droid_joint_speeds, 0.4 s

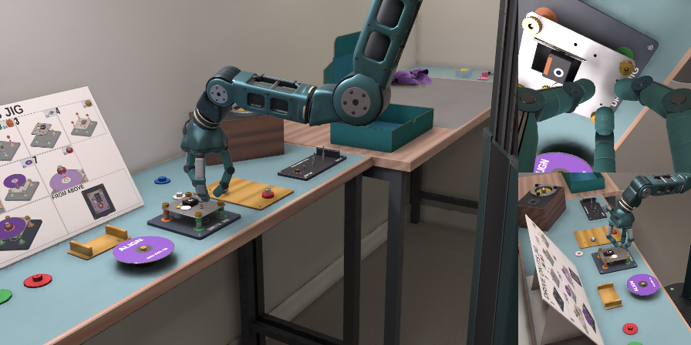R joints 18 11 88 -13 -61 -160, 481 -155 72, 0 0 -100, -81 59 0, 21, tips 0 -19 153, 17 10 153, -17 10 153. Torso joints 831. Base. Camera 272 1090 543, 8 -94 -32, -100 -7 -3

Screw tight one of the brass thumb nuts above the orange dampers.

[0.02, 0.00, 0.01, 0.04, 0.01, -0.06, 0.85, 0.000, 0.000, 0.000, 0.000, 0.000, 0.000, 0.000, 0.000, 0.000, 0.000, 0.000, 0.000, 0.000]
